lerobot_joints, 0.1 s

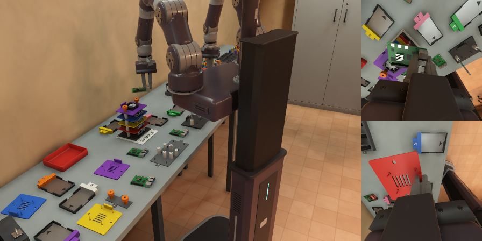R joints 18 22 31 104 0 24 42, 393 -294 1067, 0 0 -100, -86 -51 0, 5. L joints -15 33 23 92 -1 32 -15, 457 80 1064, 0 1 -100, -53 -85 -1, 18. Torso joints 884. Base. Camera -691 863 1604, 67 -58 -47, -67 -75 -4
{"right_j1.pos": 17.5, "right_j2.pos": 21.5, "right_j3.pos": 30.8, "right_j4.pos": 103.7, "right_j5.pos": -0.1, "right_j6.pos": 23.7, "right_j7.pos": 42.2, "right_grip.pos": 5, "left_j1.pos": -15.5, "left_j2.pos": 33.1, "left_j3.pos": 22.9, "left_j4.pos": 92.1, "left_j5.pos": -0.9, "left_j6.pos": 32.0, "left_j7.pos": -15.5, "left_grip.pos": 19, "t1.pos": 883.8, "forward.pos": 0.0, "left.pos": 0.0, "turn_left.pos": 0.0}

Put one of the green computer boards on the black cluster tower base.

{"right_j1.pos": 17.5, "right_j2.pos": 21.5, "right_j3.pos": 30.8, "right_j4.pos": 103.8, "right_j5.pos": 0.1, "right_j6.pos": 23.7, "right_j7.pos": 42.0, "right_grip.pos": 0, "left_j1.pos": -21.6, "left_j2.pos": 33.9, "left_j3.pos": 23.0, "left_j4.pos": 91.3, "left_j5.pos": -0.1, "left_j6.pos": 31.9, "left_j7.pos": -33.1, "left_grip.pos": 0, "t1.pos": 883.9, "forward.pos": 0.0, "left.pos": 0.0, "turn_left.pos": 0.0}
